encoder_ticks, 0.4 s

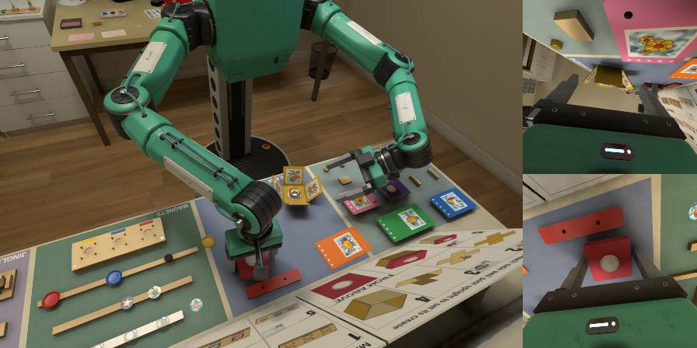R joints 83 37 -85 61 84 -88 34, 752 -350 17, 1 -1 -100, -19 -98 1, 85. L joints 78 14 -81 56 -48 77 -84, 673 -51 59, -37 -73 -57, 89 -45 0, 110. Torso joints 521. Base. Camera 995 -496 624, -57 36 -74, 49 87 5
2993,2471,1083,2741,3000,1047,2438,85,2933,2211,1121,2687,1497,2925,1096,110,521,0,0,2048

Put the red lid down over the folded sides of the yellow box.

2993,2471,1083,2739,3000,1047,2437,64,2933,2211,1121,2686,1497,2926,1094,110,521,0,0,2048
